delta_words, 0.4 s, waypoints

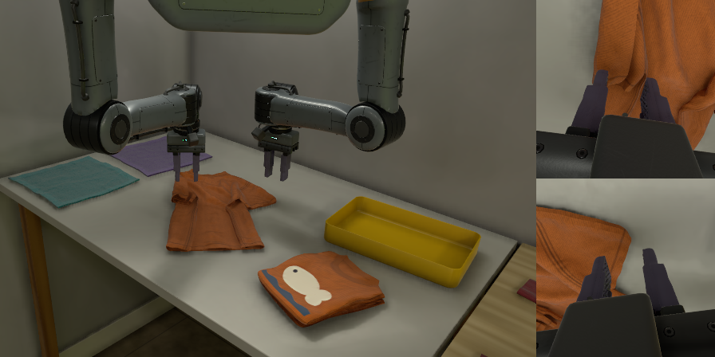R 54 525 1229, 0 100 0, 89 0 -46, 35. L -181 535 1207, 0 100 0, 99 0 13, 36. Base. Camera 612, 2 40 92, 100 -6 0

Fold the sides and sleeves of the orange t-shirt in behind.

R left 5 down 34 near 1 tipaway 1 tipleft 3 L right 5 down 11 near 5 tipnear 2 tipleft 12 close 3
